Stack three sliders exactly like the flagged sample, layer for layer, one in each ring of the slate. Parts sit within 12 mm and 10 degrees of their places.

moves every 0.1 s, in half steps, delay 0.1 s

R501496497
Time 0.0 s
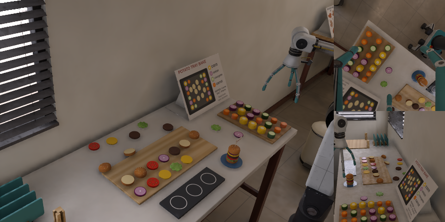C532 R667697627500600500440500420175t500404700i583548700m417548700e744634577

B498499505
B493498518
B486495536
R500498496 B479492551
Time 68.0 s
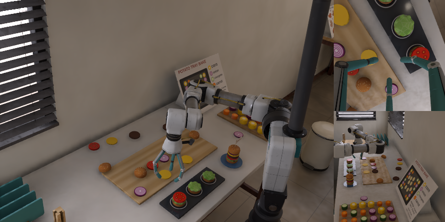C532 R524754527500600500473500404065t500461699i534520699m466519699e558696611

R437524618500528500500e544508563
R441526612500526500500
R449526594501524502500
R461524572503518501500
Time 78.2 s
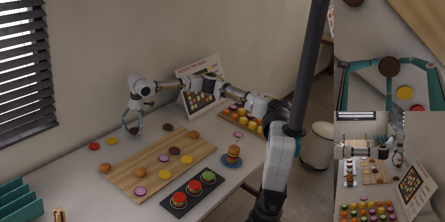C532 R483765616500600500451500413055t500466699i529517699m470516699e575696632

R513490473
R527482448
R543476413
R555474388e510496511
R560476372e508496507
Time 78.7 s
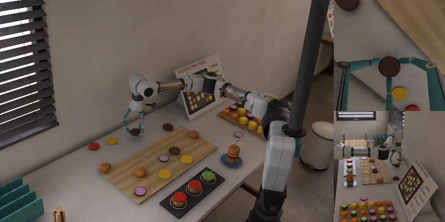C532 R486763610500600500451500413055t500466699i529517699m470516699e576696633

R564478368e501496502
R567480364i497497500e495498496
R566480362e487498489
R566480362e482498482
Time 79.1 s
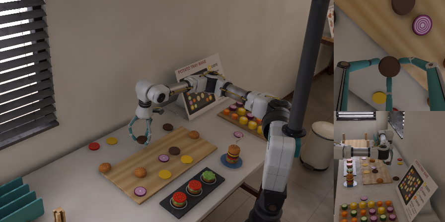C532 R496760590499600501451500413055t500466699i530517699m470516699e576695634

R566480362e476498476
R566480362e471498470
R566482362e465496464
R566482362
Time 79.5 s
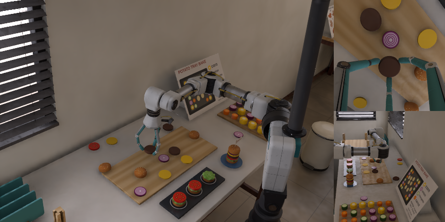C532 R506757569499600501451500413055t500466699i530516700m471516699e573694630

R566484362
R566486362
R566486362
R566488362
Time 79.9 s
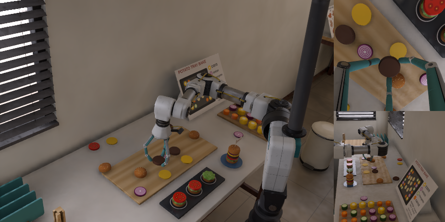C532 R516755547500600501451500413055t500466699i530516700m471516699e566693623

R567490364
R569494363
R567498364
R563508370e458498409
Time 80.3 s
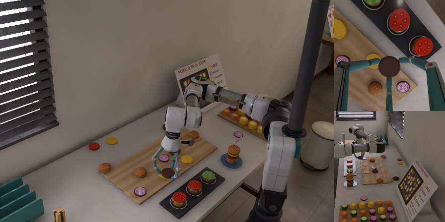C532 R526754526500600501451500413055t500466699i530516700m471516699e558693610

R556518383
R545528409
R530536437i497499499m502499500
R518532466t500501500i499500500m501500500
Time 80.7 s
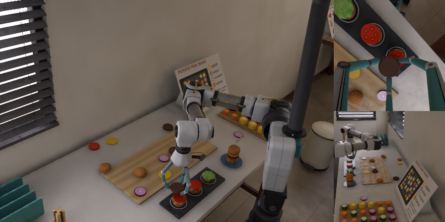C532 R535756507500600501451500413055t500466699i530516700m471516699e551693596

R508522485t500499500i501500500m499500500
Rt500498500i501500500m499501500
R503504496t500498500i502501500m498501500
Rt500497500i502501500m498501500
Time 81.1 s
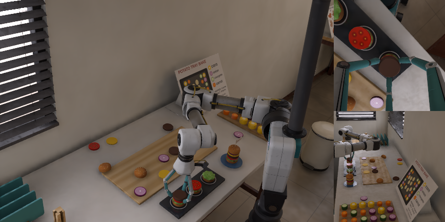C532 R537760503500600500451500413057t500465699i531517700m469517699e550696593

Rt500496500i505503500m496502500
Ri504503500m496502500
Rt500498500m497502500
hold
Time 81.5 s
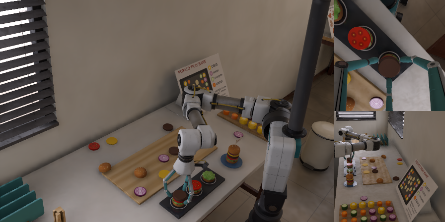C532 R537760503500600500451500413066t500461699i535519700m466519699e550696593

hold
R500470500i499500500m500500501
R498438505t500504500i493497499m506497500
R492404520t500501501i499500500m501500500
R484388540500498500500e514420536
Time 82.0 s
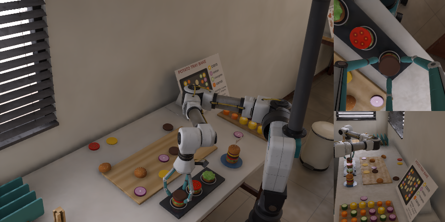C532 R537757503500600500451500413065t500461699i534519699m466519700e550694593

R473398570500494500500e529412564
R462418596500490500500i501500500e539426579
R455450618500488500500
R449478628500488500500
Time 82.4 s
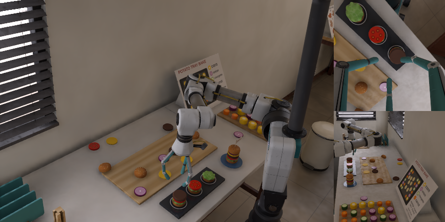C532 R533742512500600500453500412066t500461700i534520700m466520699e553682601

R447502633502490499500
R446516634502490499500
R447526633503490501500
R447532633503490501500
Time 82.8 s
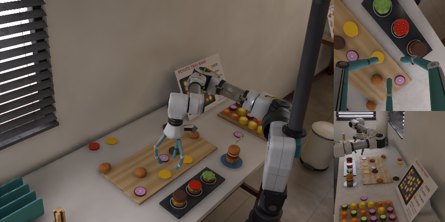C532 R525740533500600499459500409066t500461700i534520700m466520699e561682616

R449536632501490502500
R449540632501490502500
R448542630500490500500
R448544630503490501500e548524549
